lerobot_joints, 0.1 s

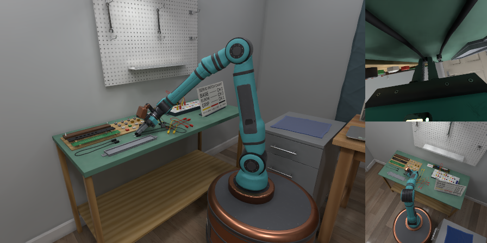R joints -21 7 125 79 45 -116, 621 378 766, 16 80 -57, -98 20 0, 10. Base. Camera -418 1000 1252, 68 -65 -34, -70 -72 -2
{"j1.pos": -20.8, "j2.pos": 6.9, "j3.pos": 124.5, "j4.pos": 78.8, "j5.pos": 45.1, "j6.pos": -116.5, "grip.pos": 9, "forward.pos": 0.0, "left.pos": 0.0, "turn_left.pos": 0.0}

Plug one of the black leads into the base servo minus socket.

{"j1.pos": -20.2, "j2.pos": 5.9, "j3.pos": 123.9, "j4.pos": 76.8, "j5.pos": 45.9, "j6.pos": -114.2, "grip.pos": 6, "forward.pos": 0.1, "left.pos": 0.0, "turn_left.pos": 0.0}
